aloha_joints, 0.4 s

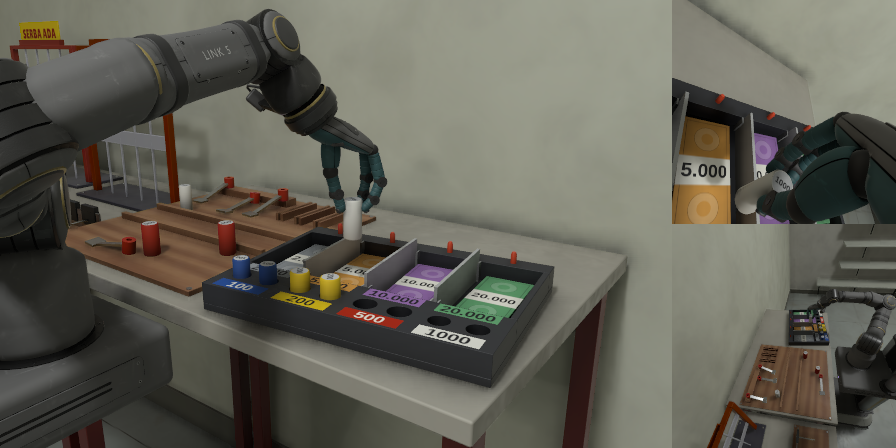R joints 122 69 116 127 -83 69 45, 364 -228 129, 1 1 -100, 86 -51 1, 16, tips 11 28 106, 20 56 107, 3 57 107. Torso joints 442. Base. Camera -234 -670 324, 76 59 -29, 61 -79 -1
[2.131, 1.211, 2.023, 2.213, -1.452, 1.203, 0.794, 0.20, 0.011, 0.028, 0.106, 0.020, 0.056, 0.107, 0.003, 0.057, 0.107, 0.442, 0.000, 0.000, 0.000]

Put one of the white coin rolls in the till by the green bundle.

[2.219, 1.302, 1.935, 1.987, -1.472, 1.198, 0.516, 0.02, 0.012, 0.040, 0.103, 0.019, 0.051, 0.106, 0.003, 0.050, 0.105, 0.441, 0.000, 0.000, 0.000]
